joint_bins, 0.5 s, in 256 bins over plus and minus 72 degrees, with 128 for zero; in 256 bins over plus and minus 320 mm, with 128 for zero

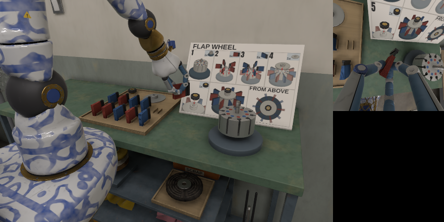R joints 5 2 -17 138 2 9 92, 443 -150 156, 48 -19 -86, -42 -91 -4, 6, tips 0 -16 147, 7 6 145, -6 6 145. Torso joints 501. Base. Camera -208 -443 411, 80 42 -43, 45 -89 -5

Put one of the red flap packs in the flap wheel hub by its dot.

128 130 100 130 103 119 163 0 128 128 128 128 128 128 128 128 128 128 128 128 128
